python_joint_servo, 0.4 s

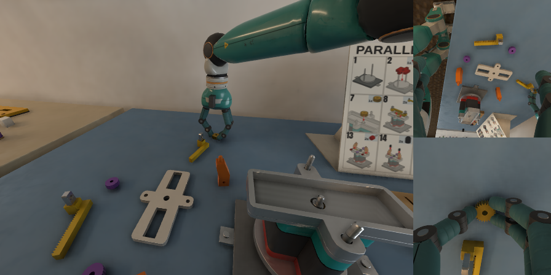R joints 84 23 -69 40 -101 80 -26, 611 -111 17, 0 0 -100, -50 -86 0, 14, tips 0 -15 145, 12 16 146, -12 17 146. L joints 75 97 -54 128 -65 74 45, 344 254 224, 0 -30 -95, 100 -7 3, 126, tips 0 75 145, 12 -74 147, -12 -74 147. Torso joints 474. Base. Head -9 30. Camera 197 -15 250, 85 -14 -51, -16 -99 0
right.servo_j([1.473, 0.395, -1.205, 0.692, -1.759, 1.404, -0.461])
right.gripper.move(0.014)
right.move_thumb(0.000, -0.015, 0.145)
right.move_index(0.012, 0.016, 0.146)
right.move_middle(-0.012, 0.017, 0.146)
left.servo_j([1.305, 1.686, -0.951, 2.231, -1.137, 1.296, 0.789])
left.gripper.move(0.126)
left.move_thumb(0.000, 0.075, 0.145)
left.move_index(0.012, -0.074, 0.147)
left.move_middle(-0.012, -0.074, 0.147)
torso.move(0.474)
base.move(0.000, 0.000, 0.000)
head.move(-0.162, 0.532)

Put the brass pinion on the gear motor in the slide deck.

right.servo_j([1.495, 0.427, -1.199, 0.745, -1.748, 1.439, -0.436])
right.gripper.move(0.000)
right.move_thumb(0.000, -0.007, 0.143)
right.move_index(0.012, 0.011, 0.145)
right.move_middle(-0.012, 0.011, 0.145)
head.move(-0.160, 0.532)
